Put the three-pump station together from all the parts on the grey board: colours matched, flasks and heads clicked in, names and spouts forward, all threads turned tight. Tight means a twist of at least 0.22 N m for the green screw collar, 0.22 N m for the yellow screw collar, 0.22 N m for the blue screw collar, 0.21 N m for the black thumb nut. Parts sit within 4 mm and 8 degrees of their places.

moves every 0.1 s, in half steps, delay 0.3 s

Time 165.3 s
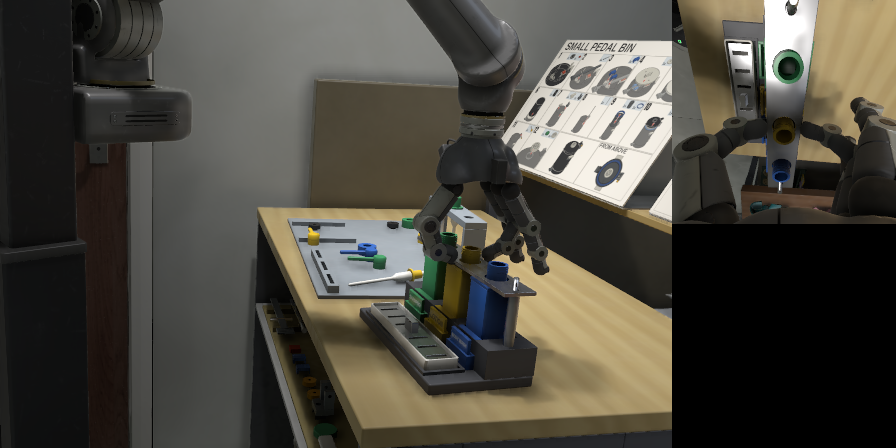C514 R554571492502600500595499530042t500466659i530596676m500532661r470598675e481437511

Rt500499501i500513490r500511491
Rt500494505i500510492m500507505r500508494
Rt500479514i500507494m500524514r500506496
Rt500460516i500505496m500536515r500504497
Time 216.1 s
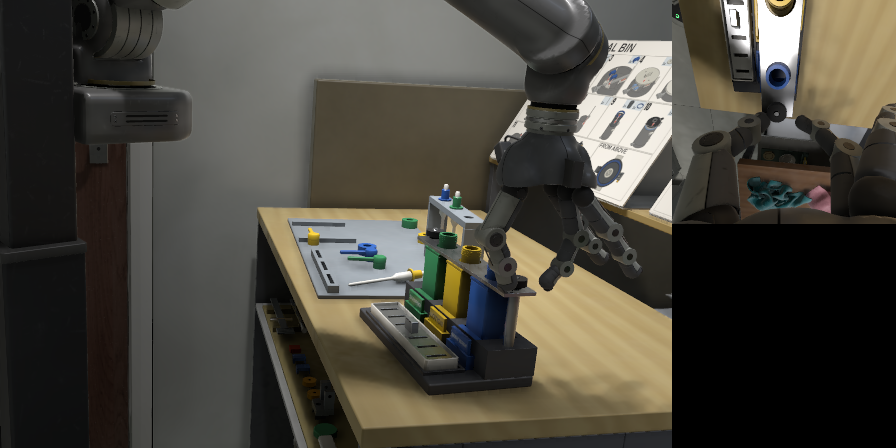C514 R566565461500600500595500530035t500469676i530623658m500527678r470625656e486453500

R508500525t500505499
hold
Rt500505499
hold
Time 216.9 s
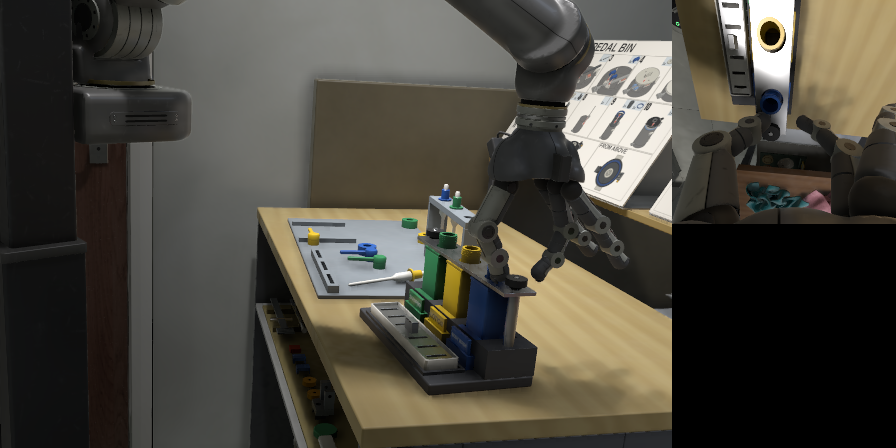C514 R566565468500600500596500530033t500470676i530623658m500527678r470625656e486450503

R505498476
R521502473t500497501
R513502466
R498500464m500497499
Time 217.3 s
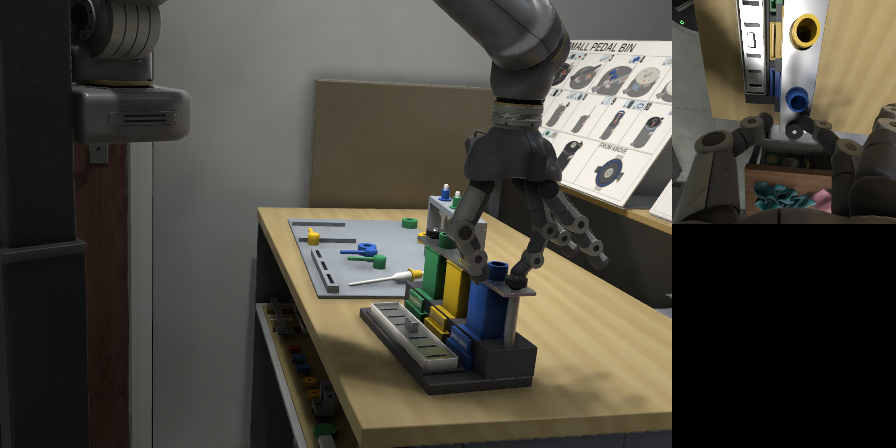C514 R560565464500600500595500530033t500472675i530623658m500529678r470625656e482447500

R497498466t500499500
R528500486m500494499
R556502512m500494499
R537502529m500499500
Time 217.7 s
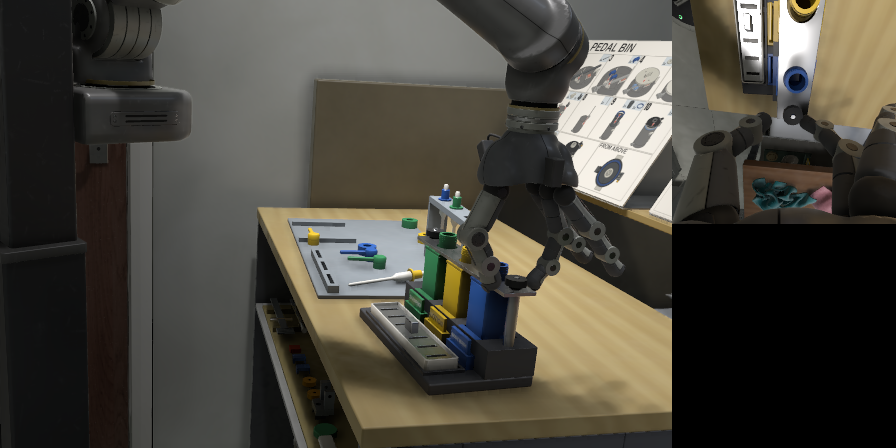C514 R561565457500600500595500530037t500471676i530623658m500531679r470625656e483451497

R496500528
R478498529m500501500
R487498534
R502502536t500503499
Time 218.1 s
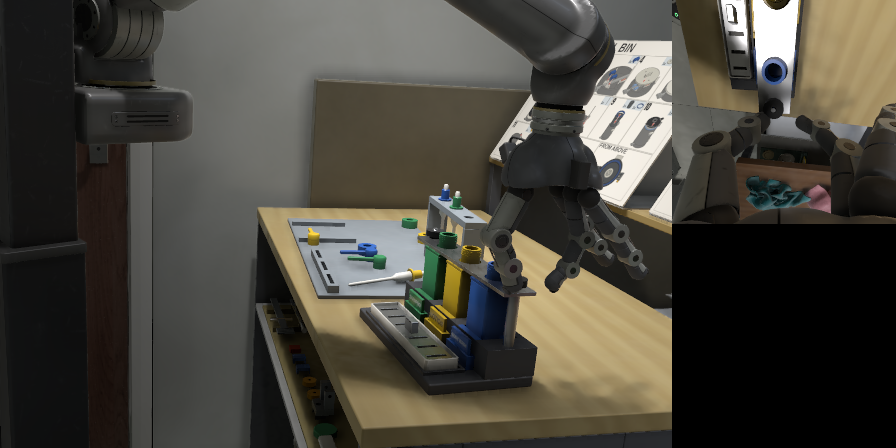C514 R567565460500600500595500530034t500468676i530623658m500526678r470625656e486454499

R503500534
R472500514t500505499
R444500490
R461498474t500501500
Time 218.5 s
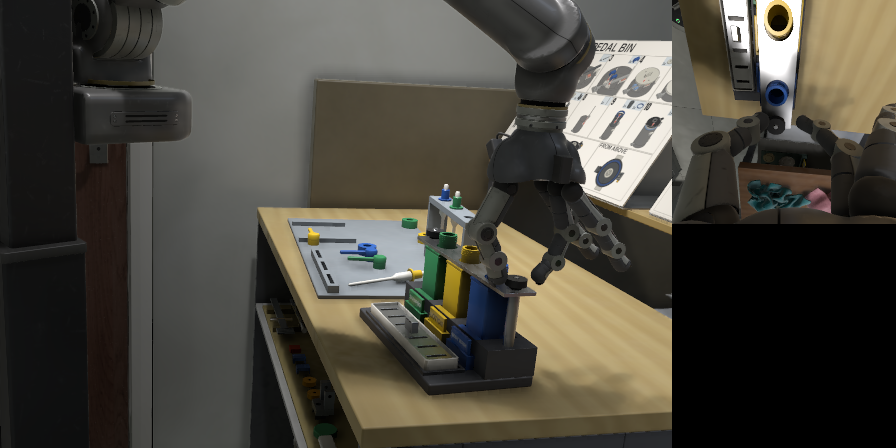C514 R566565467500600500595500530036t500468676i530623658m500527678r470625656e485450502

R502498473
R521502473t500499500
R513502466
R498498464
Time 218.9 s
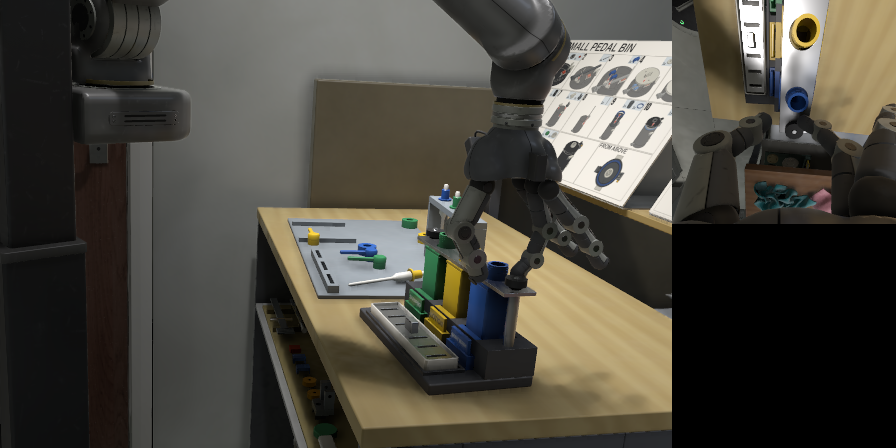C514 R560565464500600500595500530035t500471676i530623658m500529678r470625656e482447500

R497498466m500496499
R528500486m500494499
R556502510m500493499
R537502527m500498500
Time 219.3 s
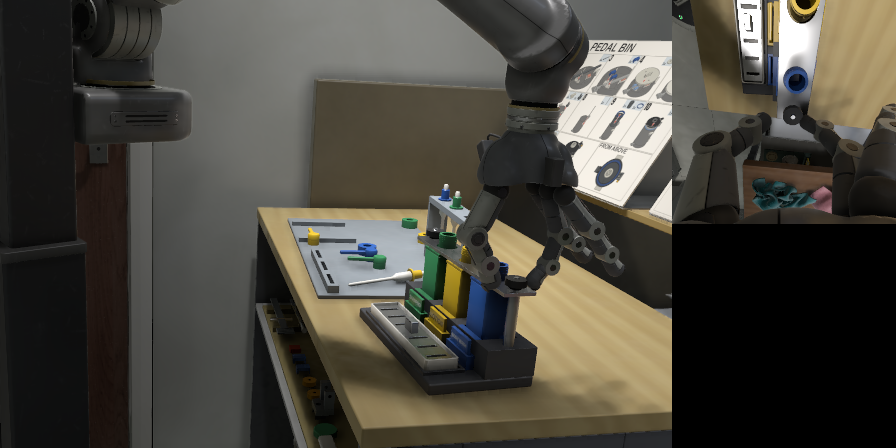C514 R561565457500600500595500530038t500470676i530623658m500532679r470625656e483451498

R496500528m500501500
R480498531
R487498534t500502500
R502502536
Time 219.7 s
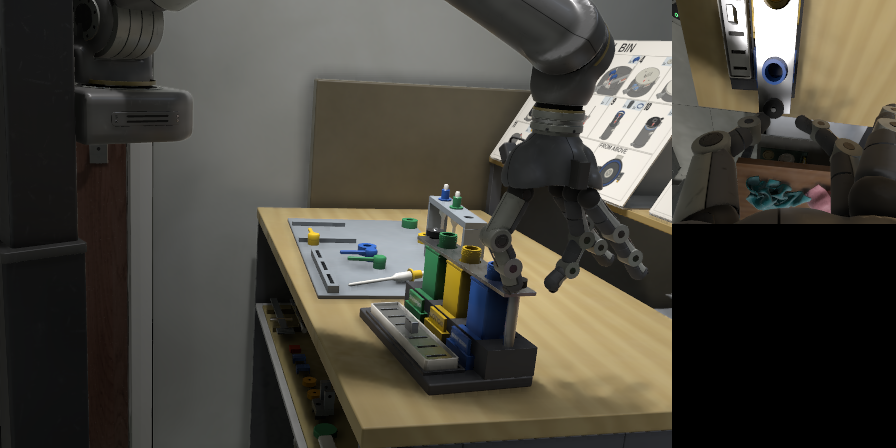C514 R567565460500600500595500530034t500469676i530623658m500526678r470625656e486454500

R503502534
R472500514t500504499
R444500490e464462485
R462498476t500502500
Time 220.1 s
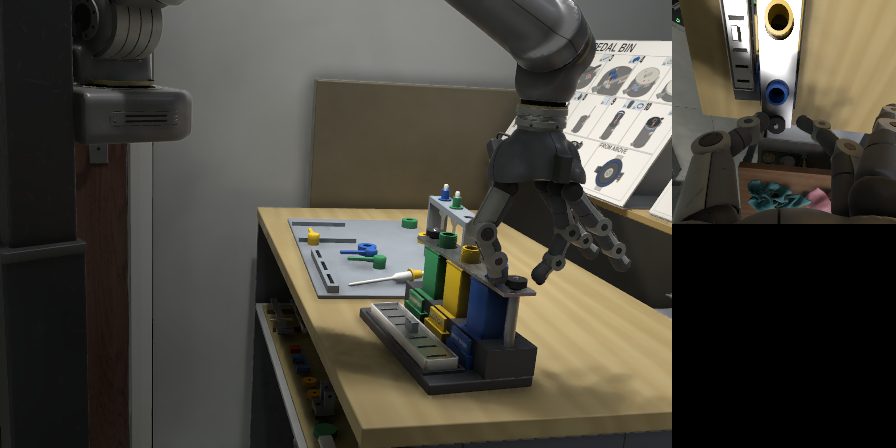C514 R566565466500600500595500530036t500468676i530623658m500527678r470625656e486450502

R503498475t500500501
R521502473t500499500
R513500466
R498498462m500497500
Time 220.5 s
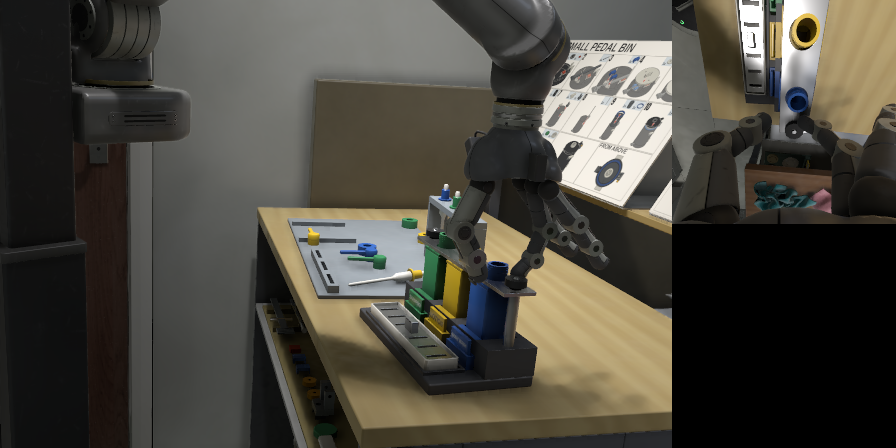C514 R560565464500600500595500530035t500471676i530623658m500529678r470625656e482447500

R497498466
R528500488m500494499
R556502512m500493498
R537502527i500502498m500498499
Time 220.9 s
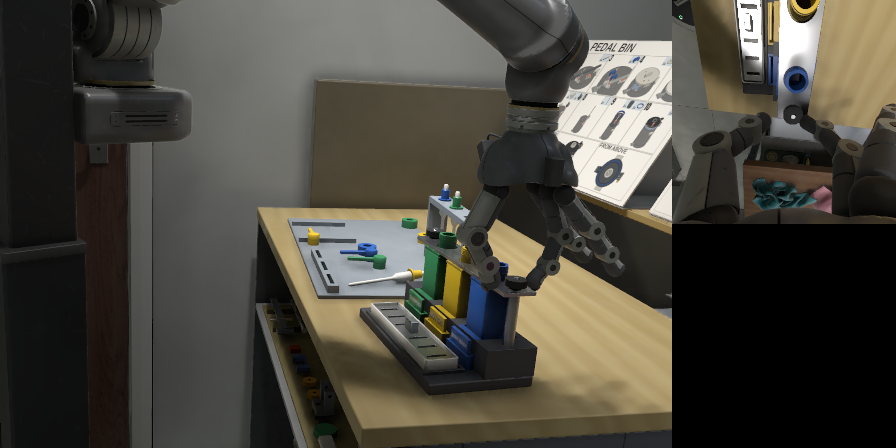C514 R561565457500600500595500530038t500470676i530623658m500531679r470625656e483451497

R495500526m500501500
R480498529
R487498534t500502500
R502502536
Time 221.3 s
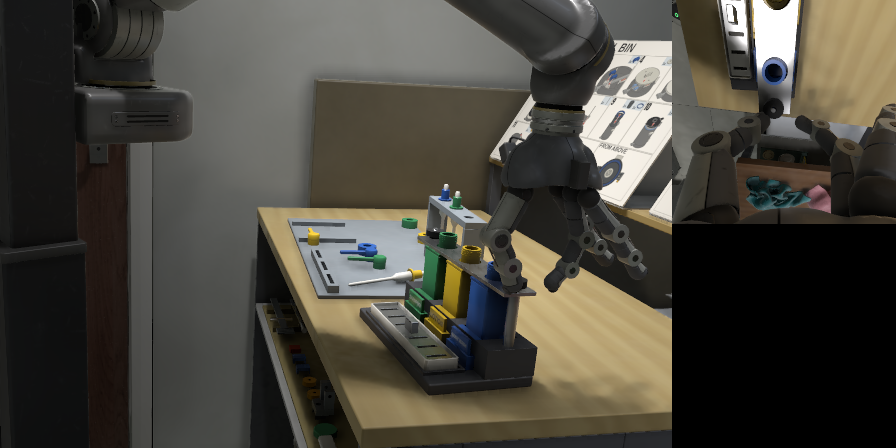C514 R567565460500600500595500530034t500469676i530623658m500526678r470625656e486454499

R503500532t500503500
R472500514
R444500490t500504499
R462498476
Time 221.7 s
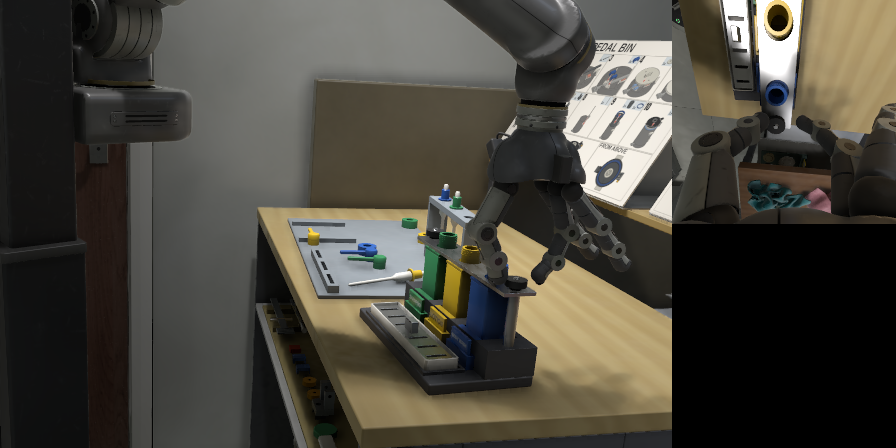C514 R566565467500600500595500530036t500468676i530623659m500527678r470625656e485450502

R502498473t500500499
R521502473t500499500
R515502466
R498500462
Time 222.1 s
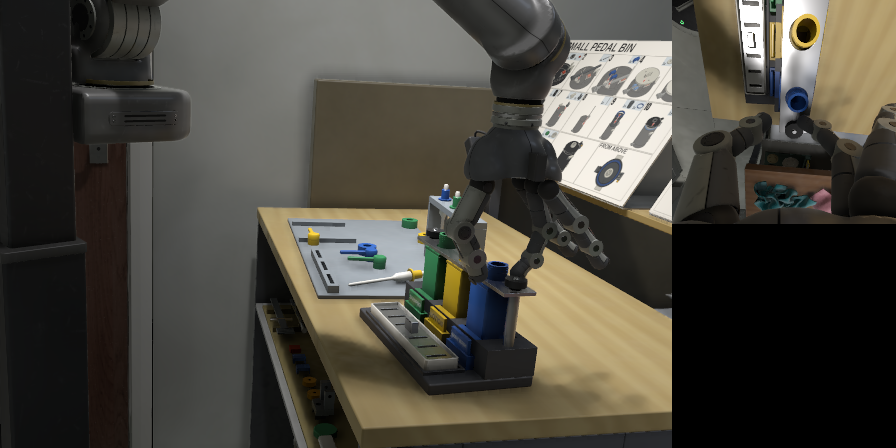C514 R560565464500600500595500530034t500471675i530623659m500529678r470625656e482447500

R490498463m500496499
R492500475
Rm500493498
R498500500m500494499
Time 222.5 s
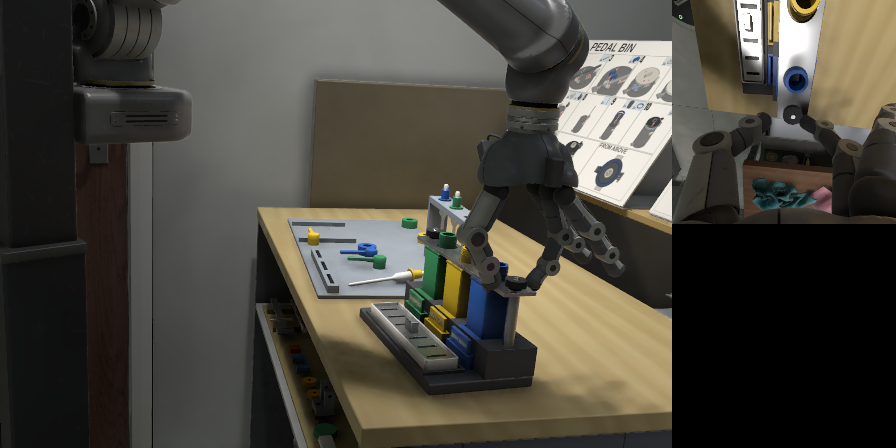C514 R561565457500600500595500530038t500471676i530623659m500532679r470625656e483451497

hold
R505500503
R536500513
R560500524
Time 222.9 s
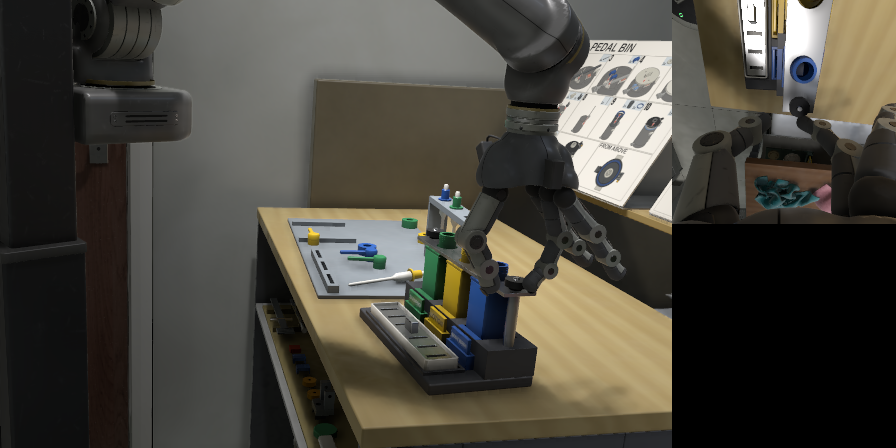C514 R560565455500600500596500530033t500471676i530623659m500527678r470625656e483451497

R539500526m500501500
R495500524m500502500
R480498529t500502500m500503501
R487500536
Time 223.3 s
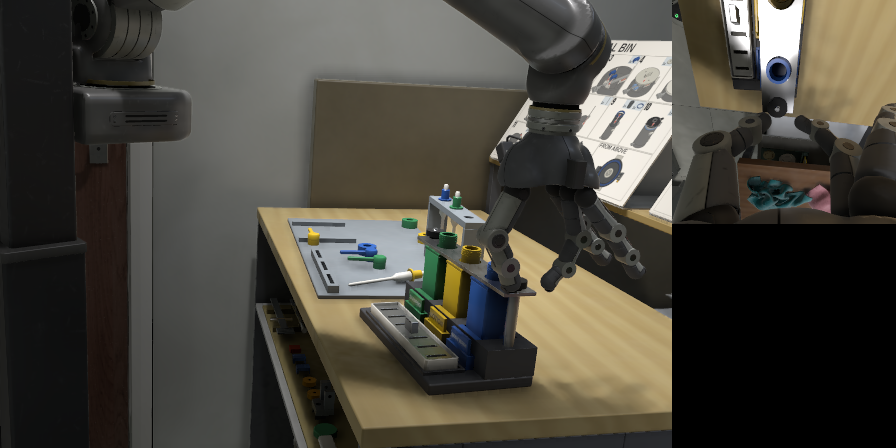C514 R569565459499600500595501530033t500469676i530623659m500525678r470625656e487456499

R502502538m500501500
R501500534t500503500
R470500513t500505499e479472496
R442500486t500505499e464462483
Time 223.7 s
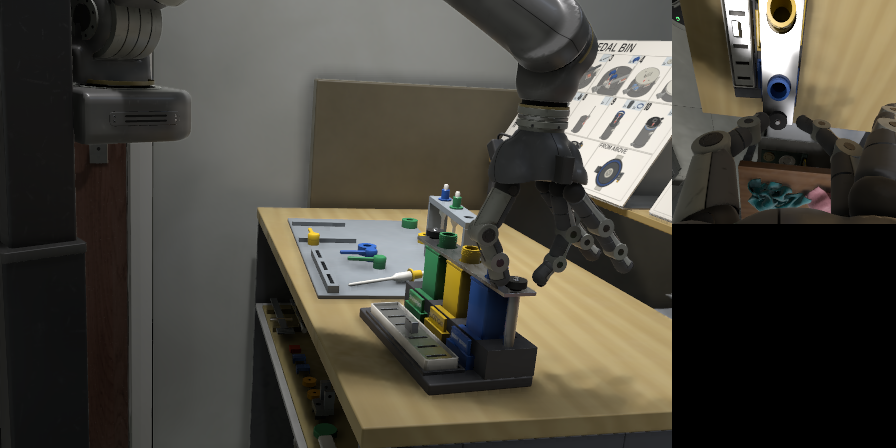C514 R566565465500600500595500530037t500467676i530623659m500527678r470625656e486451502

R461498472t500501499e478484482
R503498475t500499500
R519502473
R513502464
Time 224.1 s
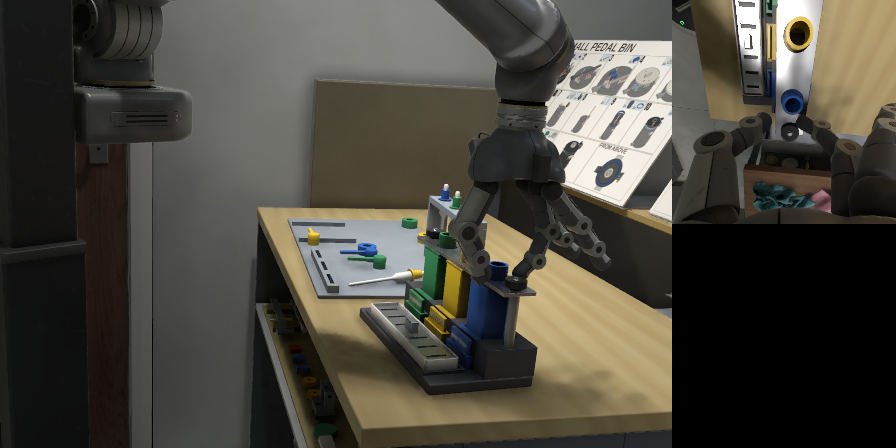C514 R558565465501600500595499530034t500472676i530623659m500529678r470625656e481446500

R498500462m500498500
R497500466m500496499
R528500488m500493499
R558500512m500493499
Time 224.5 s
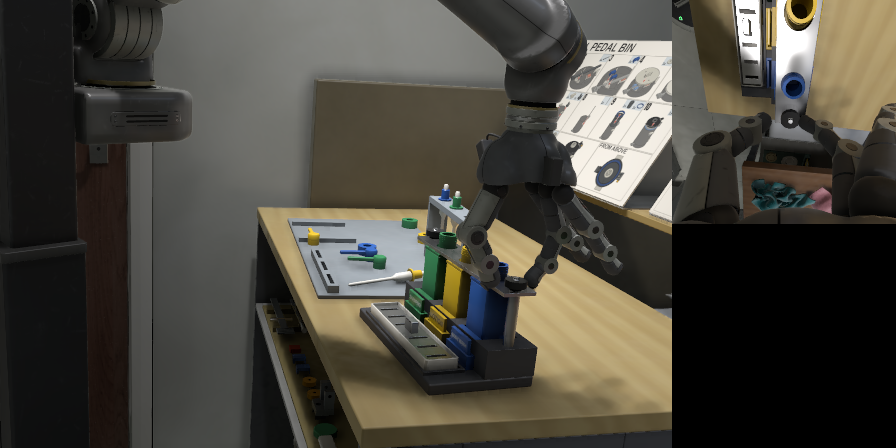C514 R561565459500600500595500530038t500471676i530623659m500532679r470625656e483450498

R539500526m500498500
R498500527m500501500
R480498529
R487500536t500502500
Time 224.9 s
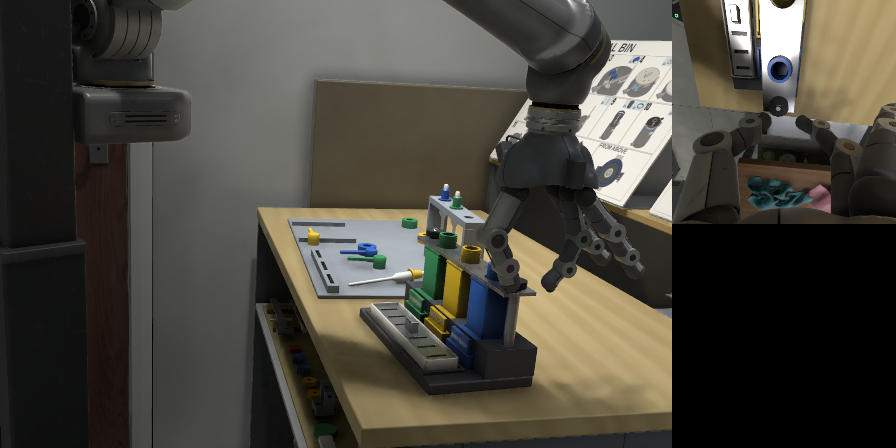C514 R569565459500600500595500530033t500469676i530623659m500526678r470625656e487456499

R500504539
R501502534
R470500515t500505499
R442500488
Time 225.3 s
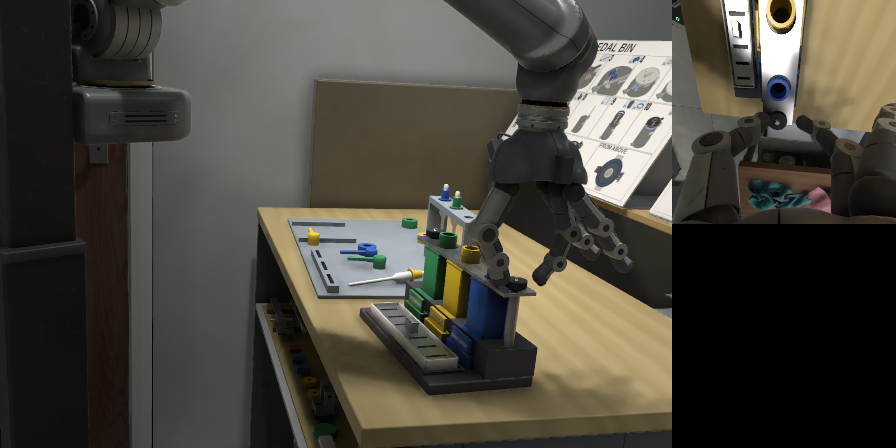C514 R566565465500600500596500530036t500467677i530623659m500527678r470625656e485451501

R461498472t500501499
R502498473
R520502471t500499500
R511502467
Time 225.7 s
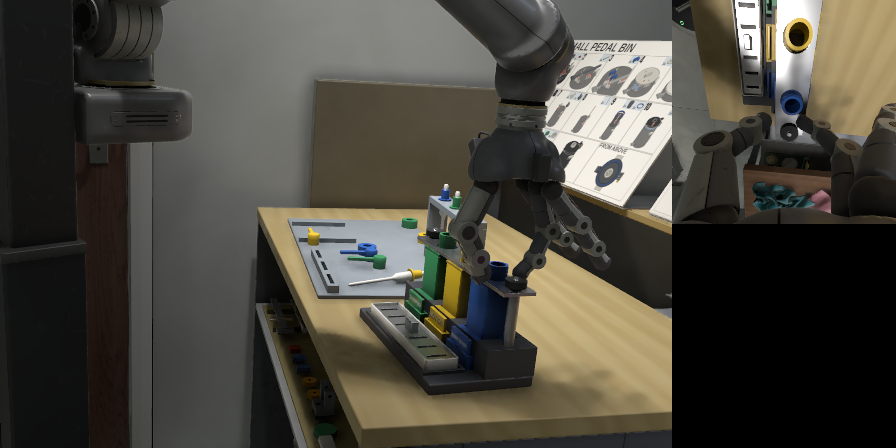C514 R558565465501600500595499530034t500471676i530623659m500529678r470625656e481446501

R498500462m500497500
R497500466m500495499
R528502488m500493499
R558502514m500493498
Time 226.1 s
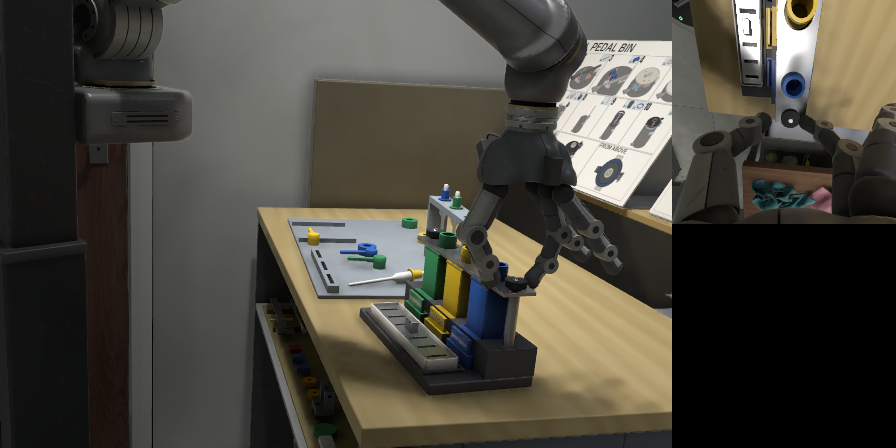C514 R561565459500600500595500530038t500471676i530623659m500532679r470625656e483450498

R539500528m500499500
R498500527m500501500
R480500529
R487500534t500502500
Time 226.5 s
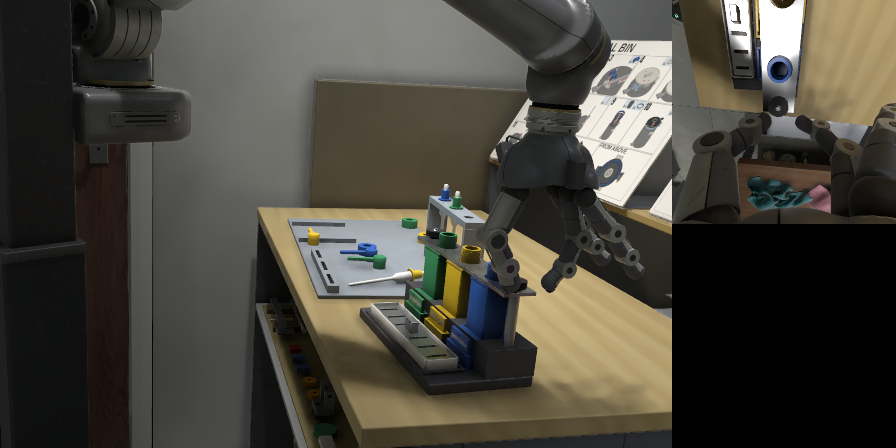C514 R569565459500600500595501530033t500469676i530623659m500526678r470625656e487456499

R502502538m500501500
R507500533
R497500503500492500500t500505499
R485500470500480500500t500506499
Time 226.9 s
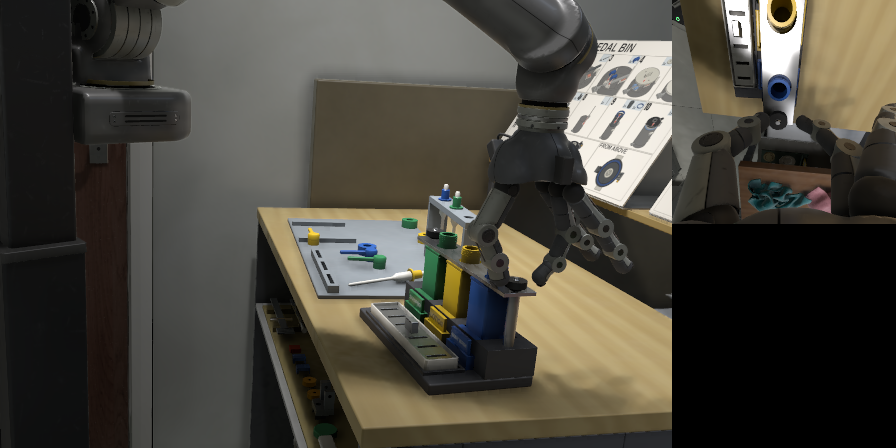C514 R566565465500600500595500530036t500467677i530623659m500527678r470625656e486451502

R486500466500454500500t500505499e483506467
R494500483502426500500
R498500500502414500500t500500499
R499500504500420500500t500499500
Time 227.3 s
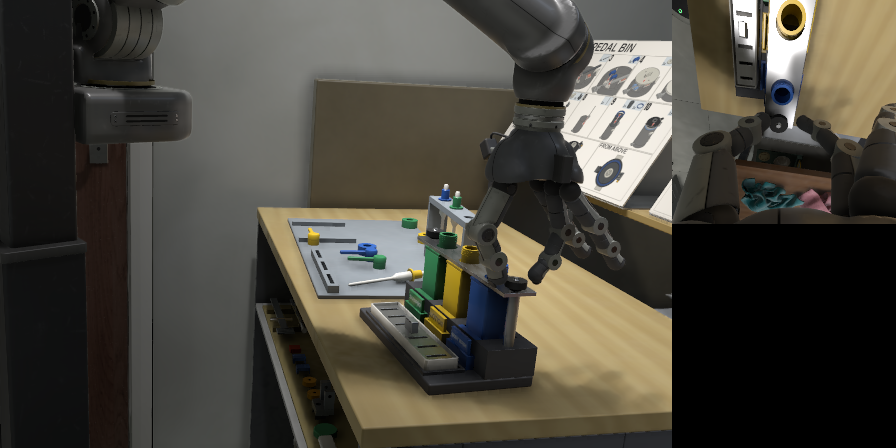C514 R564565462500600500588501547033t500471676i530623659m500527678r470625656e484451499

R498502500500446500500t500498500
R500502500500474500500
R500502500500490500500
hold
